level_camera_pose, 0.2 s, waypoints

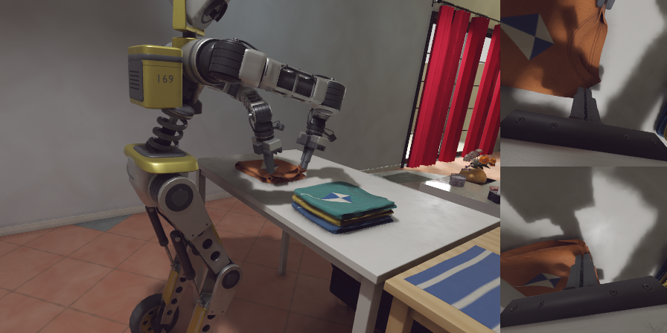R 226 317 1168, -23 96 -15, 54 0 -84, 2. L 93 317 1083, 23 96 15, 54 1 -84, 2. Base. Camera 1130, 2 28 96, 100 -6 0
R556579542477596485554500416002 L523579521523596515554501416002 B500500500

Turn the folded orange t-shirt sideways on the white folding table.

R557581542477596485554500416000 L523582520523596516554501416000
